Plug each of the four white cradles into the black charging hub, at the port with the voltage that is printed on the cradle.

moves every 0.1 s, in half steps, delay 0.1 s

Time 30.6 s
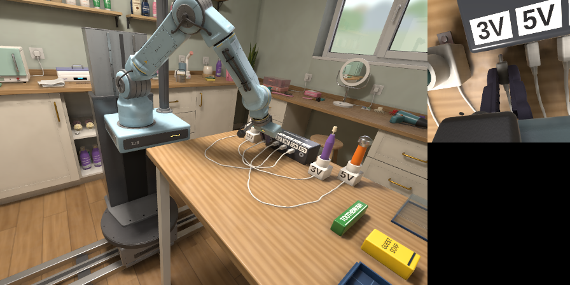C525 R558579439538589526558499418011e482476423

R511500508
R514500512
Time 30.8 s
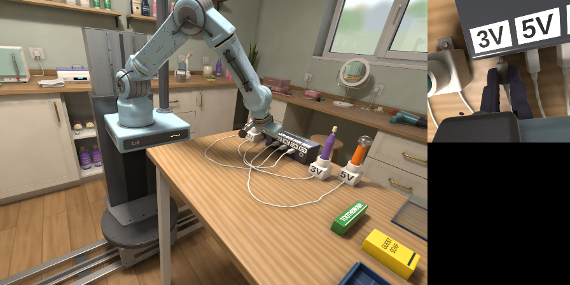C525 R559579440538589526557499418011e483476423

R520500515
R525500517
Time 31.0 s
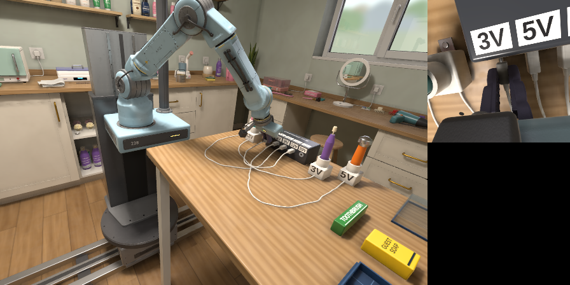C525 R560579440538589526557500418011e483476424

R520500511
hold
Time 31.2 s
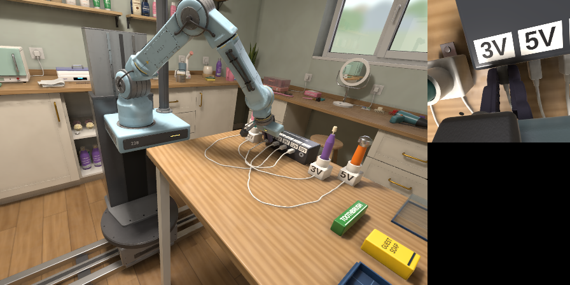C525 R561579441537589526557500418011e484477425

R507500503
R500500498
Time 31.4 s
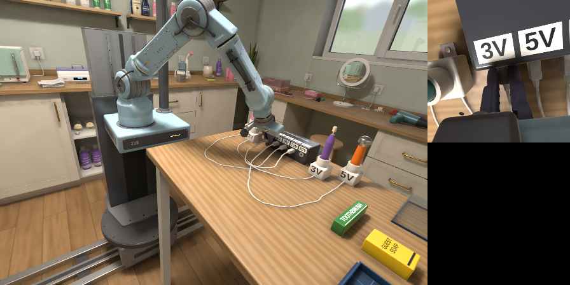C525 R561579441537589526557500418011e485477425

R497500496
hold
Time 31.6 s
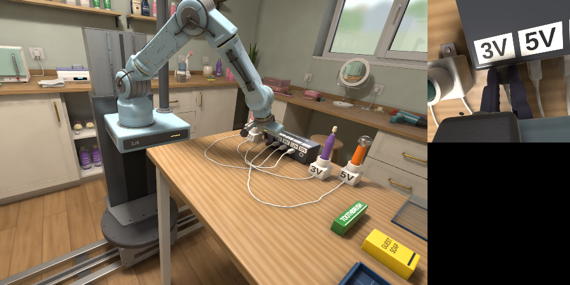C525 R561579441538589526557500418011e484477425

hold
R500500498500500500510
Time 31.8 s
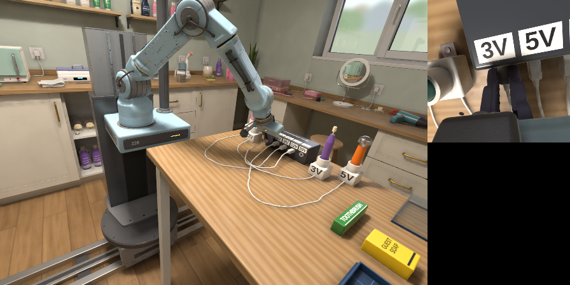C525 R561579441538589526557499418011e484477424

hold
hold
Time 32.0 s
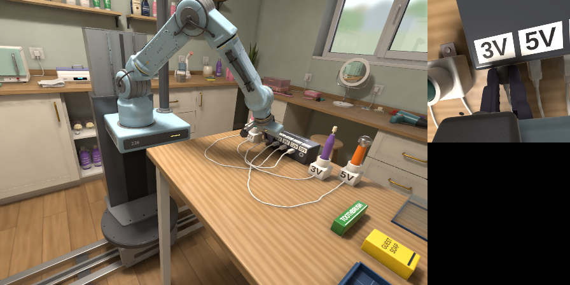C525 R561579441538589526558499418013e484477424

R500500498
R495490497
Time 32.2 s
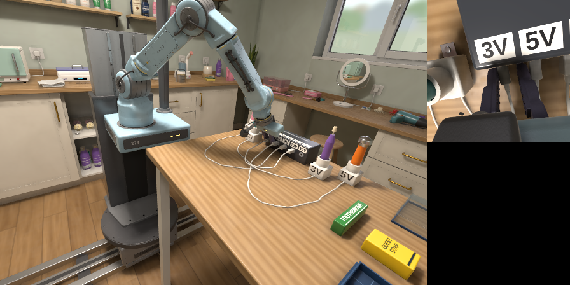C525 R561579441538589526558500418022e484477424

R489476493
R482458484
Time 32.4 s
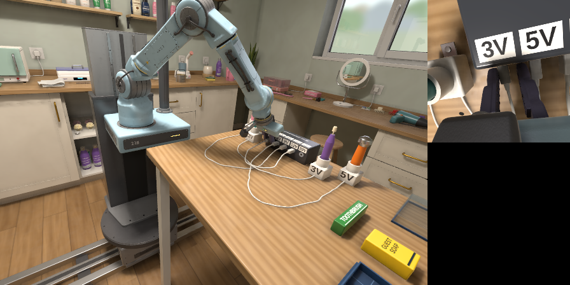C525 R561578441538589526557500418022e483476424

R478448473
R471442456
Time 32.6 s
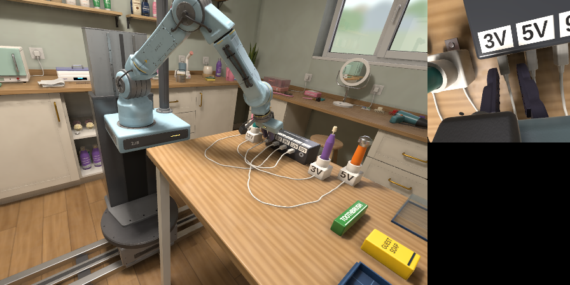C525 R559574439538588526557499418022e480473424

R469440438
R469442424500500500540
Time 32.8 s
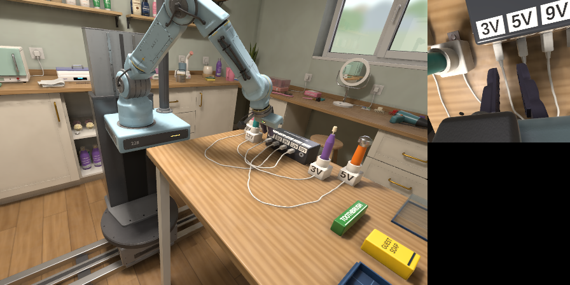C525 R556568435538589526557499418022e475469423

R472448417500500500540
R474454417500500500540
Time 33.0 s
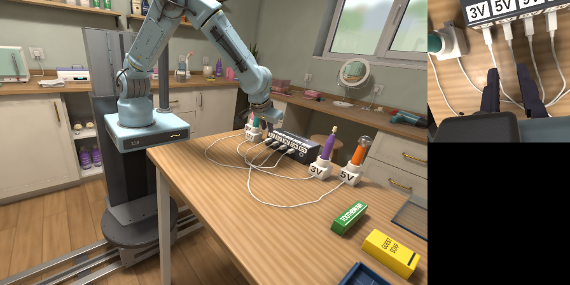C525 R552561427539588526557499418024e469466420

R477460420500500500538
R480470432e476498485
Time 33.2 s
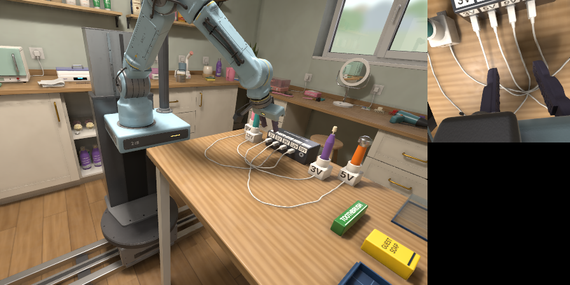C525 R549556418539589526557499418047e464465418

R487480449
R492486469
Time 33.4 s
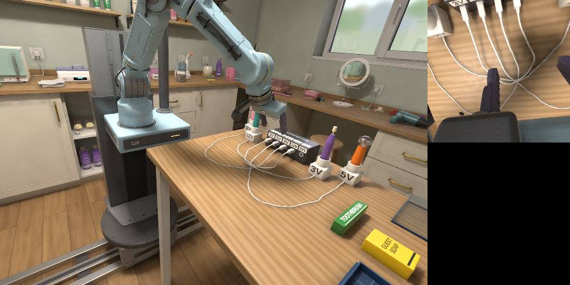C525 R547552410539589526557499418072e461465416

hold
hold
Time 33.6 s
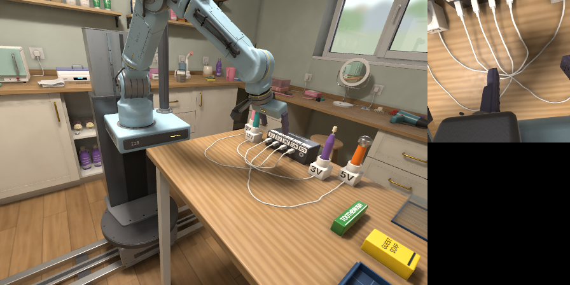C525 R546551406539589526557499418072e460465415

hold
hold
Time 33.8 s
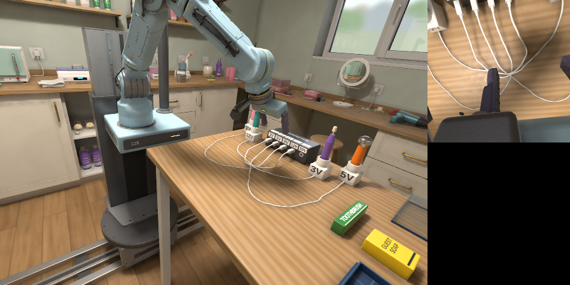C525 R546551406539589526557499418072e459465415

hold
hold
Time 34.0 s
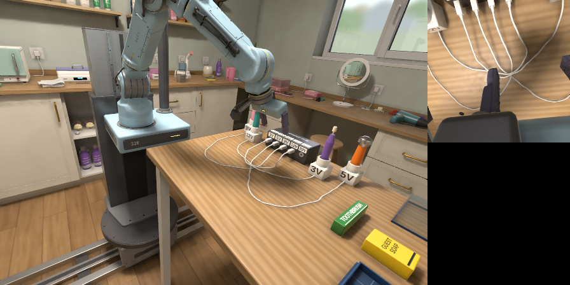C525 R546551406539589526557499418072e459465415

hold
hold
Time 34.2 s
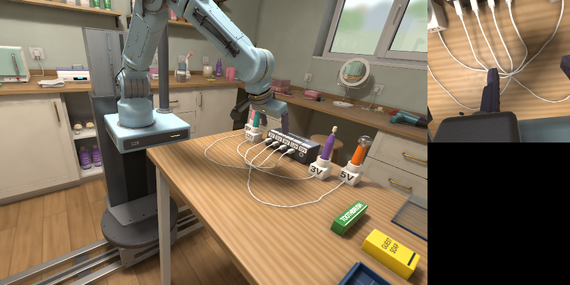C525 R546551406538589526557499418072e459465415

hold
hold
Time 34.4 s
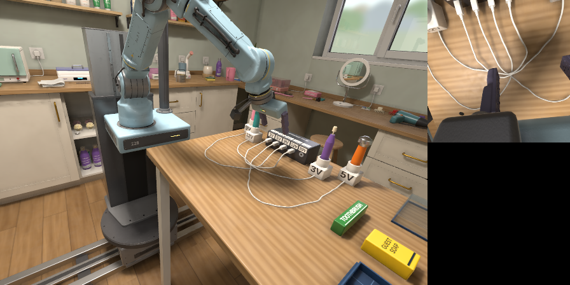C525 R546551406538589526557499418072e459465415

hold
hold
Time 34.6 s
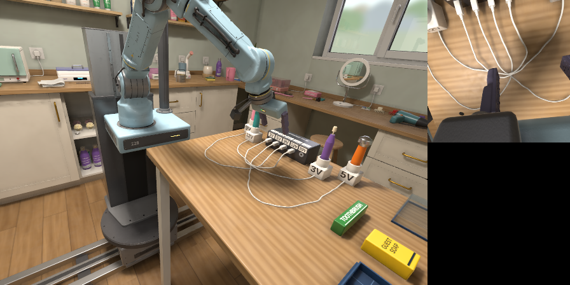C525 R546551406538589526557499418072e459465415

done
